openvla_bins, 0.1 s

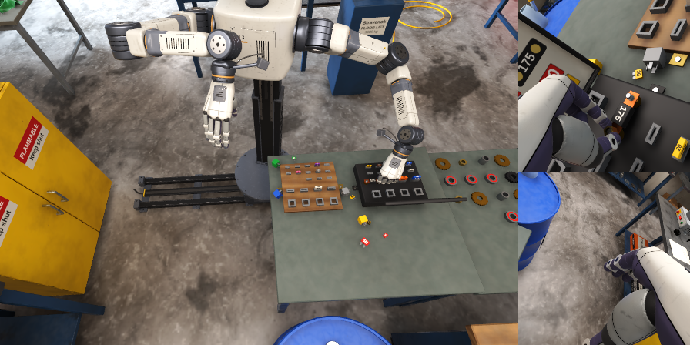R -85 -128 819, 4 50 86, -22 85 -48, 96, tips 15 -12 123, 21 106 124, 4 106 125, -13 107 122, -28 104 102. L 514 29 1195, 3 51 86, 52 -75 42, 0, tips 19 -36 123, 16 -57 125, 6 -44 65, -10 -41 57, -21 -40 52. Base. Camera 2019, -4 -50 -86

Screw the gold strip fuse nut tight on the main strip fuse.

128 128 128 128 128 128 255 128 128 128 128 128 128 128 128 128 128 128 128 128 128 128 128 128 128 128 128 128 0 128 136 133 126 120 134 128 128 129 128 128 128 128 129 128 128 128 128
